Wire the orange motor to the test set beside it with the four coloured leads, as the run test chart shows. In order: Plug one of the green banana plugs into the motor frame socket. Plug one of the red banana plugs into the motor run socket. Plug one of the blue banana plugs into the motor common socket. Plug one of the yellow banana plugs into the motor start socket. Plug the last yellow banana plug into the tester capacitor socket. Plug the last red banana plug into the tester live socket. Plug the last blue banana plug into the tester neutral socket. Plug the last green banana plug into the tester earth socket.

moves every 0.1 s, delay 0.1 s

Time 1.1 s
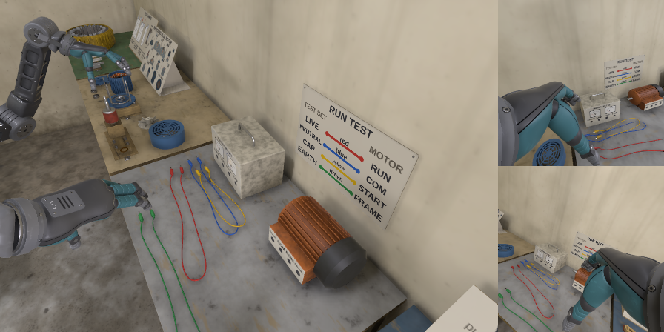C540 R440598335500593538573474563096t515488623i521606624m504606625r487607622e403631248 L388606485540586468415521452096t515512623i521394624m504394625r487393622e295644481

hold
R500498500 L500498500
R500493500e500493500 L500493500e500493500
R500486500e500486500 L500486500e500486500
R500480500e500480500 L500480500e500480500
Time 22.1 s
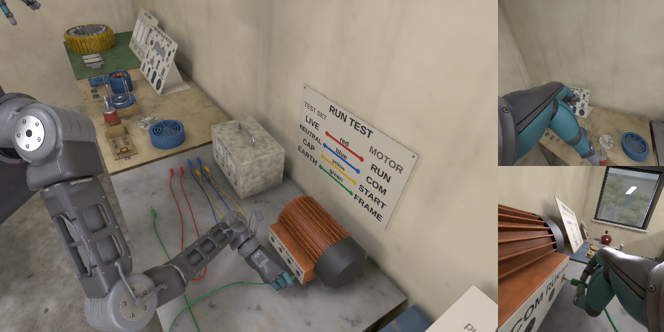C540 R525701361553584488541462417001t519535606i518557607m506545562r490543555e439639319 L312569533551586506475521406096t515512623i521394624m504394625r487393622e249606464

Rt501505498i501494497
Rt501504498i501496497
R500500500
Rt500504498
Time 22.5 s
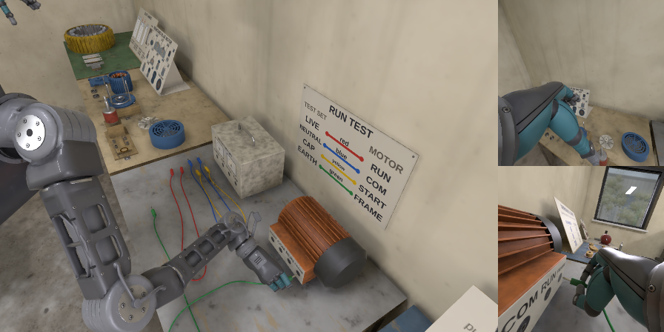C540 R523701361553584488541462417001t519535606i518557607m506545562r490543555e439638319 L312569533551586506475521406096t515512623i521394624m504394625r487393622e249606464

hold
hold
R499500499
hold
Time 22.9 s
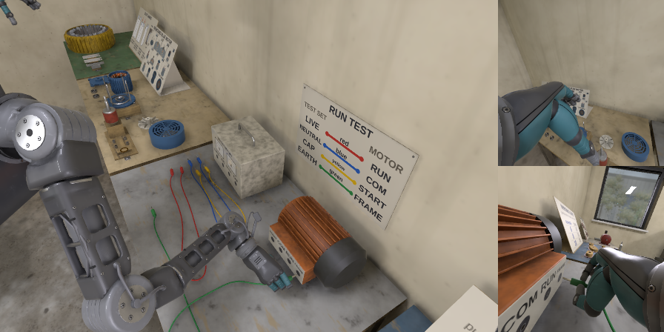C540 R523701361553584488541462417001t519535606i519558607m506545562r490543555e439638319 L312569533551586506475521406096t515512623i521394624m504394625r487393622e249606464

hold
hold
R502499502500499501500
R503498504500498501500
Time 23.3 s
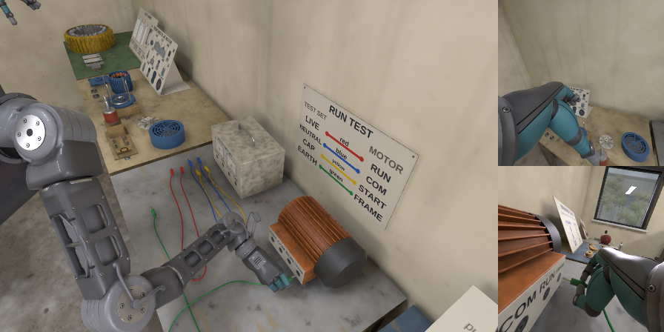C540 R523701361553584488541462417001t519535606i519558607m506545562r490543555e439638318 L312569533551586506475521406096t515512623i521394624m504394625r487393622e249606464

R505498505
R506499505
hold
hold
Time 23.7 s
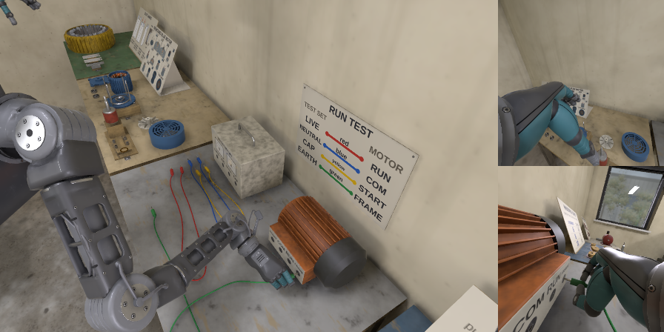C540 R525700362552584489543463418001t519535606i519558607m506545562r490543555e440638320 L312569533551586506475521406096t515512623i521394624m504394625r487393622e249606464

hold
R502501501500497499500t501505498i501494498m500500501
R505501502501495497500t501509496i501491496r500500501
R506500503502495497500i502491495
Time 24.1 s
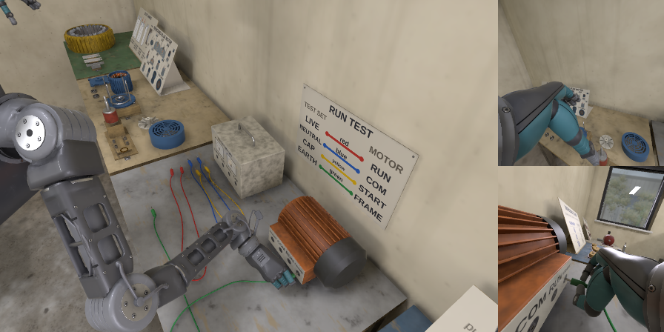C540 R526701363554584491545462419001t519535606i518558607m506545563r490543556e440638319 L312569533551586506475521406096t515512623i521394624m504394625r487393622e249606464

R506499504502496497500t501511495i502489494
R506498504501497497500t502513493i503487492
R506499504501497498500t503515492i503485491r500500499
R503499503500500500500t503517490i504483489
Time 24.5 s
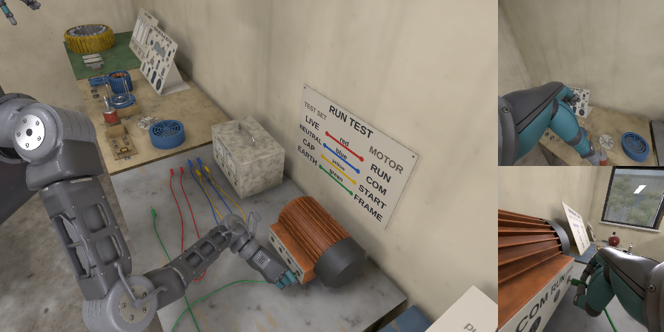C540 R527701363557582495547462420001t518536606i518558608m506545563r490543556e440637318 L312569533551586506475521406096t515512623i521394624m504394625r487393622e249606464

R502498503499503502500t503519489i504482488m500500499
R502498503499504502500t504521487i505480486
R502499503
Ri505480485
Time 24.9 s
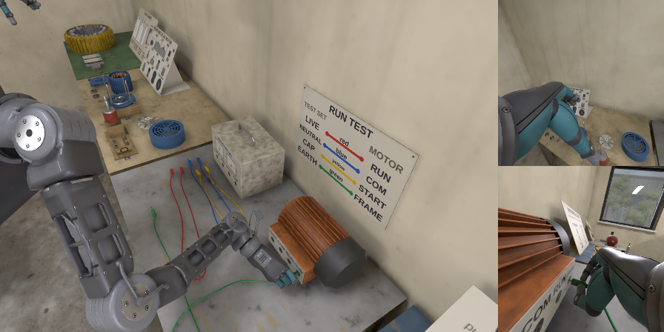C540 R527700364555583492545462419000t518536606i518558608m506545562r490543555e441638320 L312569533551586506475521406096t515512623i521394624m504394625r487393622e249606464

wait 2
R503499503
R504499504
R507499506501498499500
R509499507501497499500
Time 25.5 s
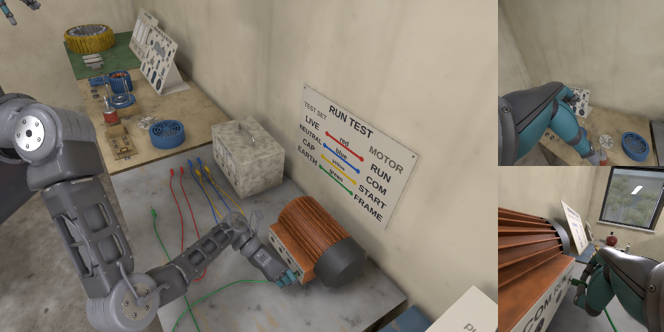C540 R527701364555583492545462419000t518536606i518558608m506545562r490543555e441638320 L312569533551586506475521406096t515512623i521394624m504394625r487393622e249606464

R509498508500500500500
R509497510499503502500e510503511
hold
R509497509501499499500t504520487i505480486
